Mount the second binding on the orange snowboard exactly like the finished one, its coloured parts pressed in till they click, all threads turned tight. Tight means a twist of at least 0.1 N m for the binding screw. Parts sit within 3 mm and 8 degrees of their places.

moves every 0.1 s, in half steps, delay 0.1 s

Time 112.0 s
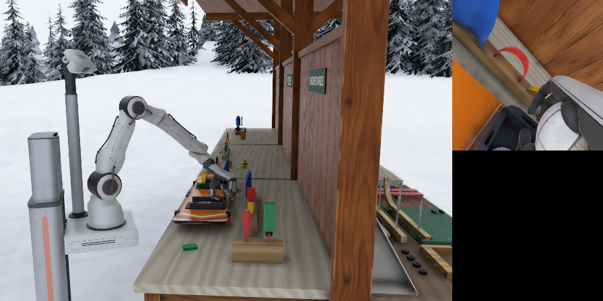C510 R498651746500598482600500497018t524539655i524595656m509562605r486557594l470555584e397530698

Rt500502500i500495500
Ri501494500
Rt500501500i501494500
Rt500502500i501495500
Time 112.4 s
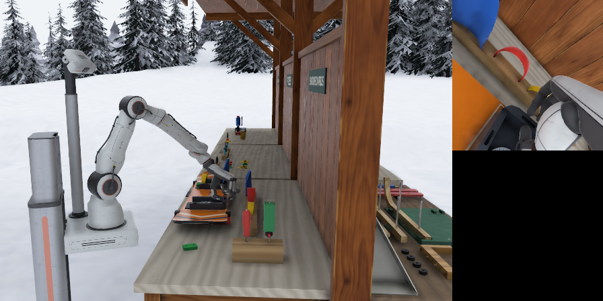C510 R498651746500598482600500497010t524544655i525589657m509562605r486557594l470555584e397530698

Rt500503500i500494500
Rt500500499i500500499
Rt500501499i500497498r500500499
Rt501504498i501495497m500500496r500500496l501501497
Rt501507497i502492496l501501496
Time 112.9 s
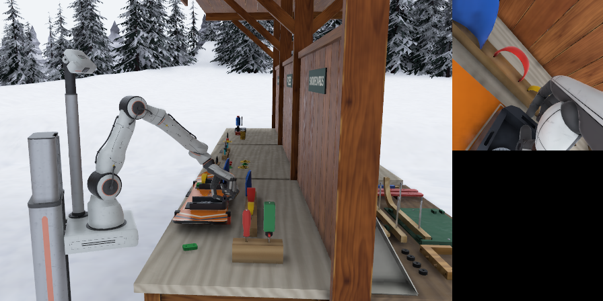C510 R498651746500598482600500497007t524545654i525585657m509562604r486557593l470555584e397531698

Rm500500495r500500496
Rt500508497i501492497m500500496r500500496l501501496
R500496498m500500496r500500496
Rm500500496r500500496l501501497
